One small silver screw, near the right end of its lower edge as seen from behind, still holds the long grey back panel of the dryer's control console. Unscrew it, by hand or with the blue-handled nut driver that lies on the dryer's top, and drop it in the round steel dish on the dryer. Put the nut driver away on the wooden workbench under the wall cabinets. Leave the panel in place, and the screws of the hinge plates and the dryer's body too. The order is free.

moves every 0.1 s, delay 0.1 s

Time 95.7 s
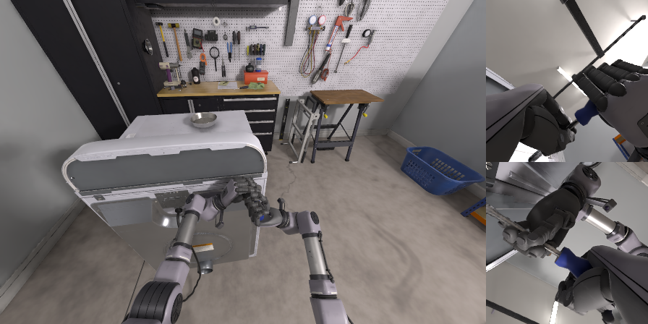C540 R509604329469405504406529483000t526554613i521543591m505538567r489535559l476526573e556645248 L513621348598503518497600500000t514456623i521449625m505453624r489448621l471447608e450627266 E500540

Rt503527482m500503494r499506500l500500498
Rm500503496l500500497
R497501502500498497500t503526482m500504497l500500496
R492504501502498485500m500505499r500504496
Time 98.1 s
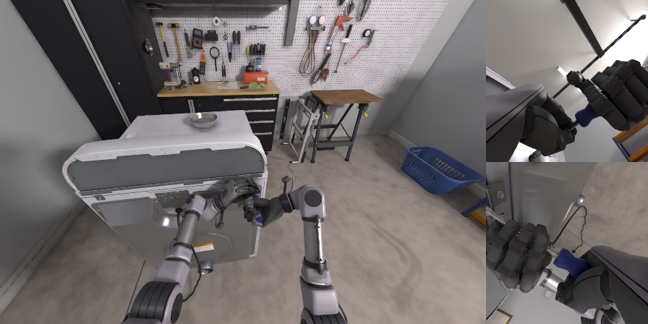C540 R498617328403475496476597491000t525551617i521544592m505542575r489535566l475528568e548638256 L513621348598503519497600499000t514457623i521451625m505453624r489448622l471447608e450627266 E500540

Rt496470507i499492499m500505511r500503511l499505511 Lt508461475
Rt497471503i499494500m500505510r500504511l499505509 Lr500506497
Rt498479500i500496502m500502508r500505511l500501506
Ri500498503m500496503r500504509l501497502
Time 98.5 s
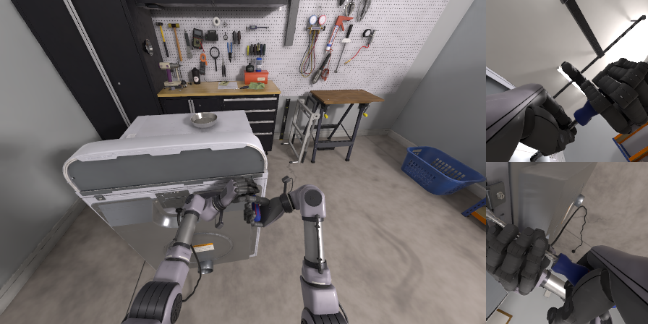C540 R498618328403475496476597491011t521514626i520533591m505548589r489539582l474534582e548638256 L512621348598503518497600500000t514456623i521451625m505453624r489448621l471447608e450627266 E500540

Ri500499504m500494501r500500506l501494499
Ri500500505m500495502r501494501l501494498 Li498524487
Ri500501505m500497504r501493500l501494498
Ri500501505m500498504r500496502l501494499
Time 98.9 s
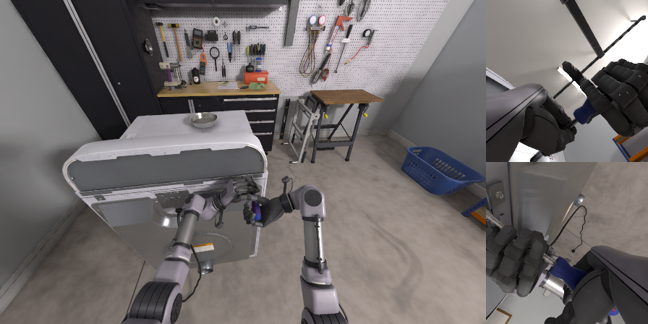C540 R498618328403475495475596491016t520506624i520532597m505542593r489537589l475528583e548638256 L512620348598503518497600500000t514455623i521450625m505453624r489448621l471447608e450627266 E500540

Ri500501505m500499504r500499505l501497501 Li498525486
R499498501501500502500r500500505l500502506
R501494498505501510500i500500501l498509511 Lt508463476r500505498
R504489496508503521500l498510510 L495500503
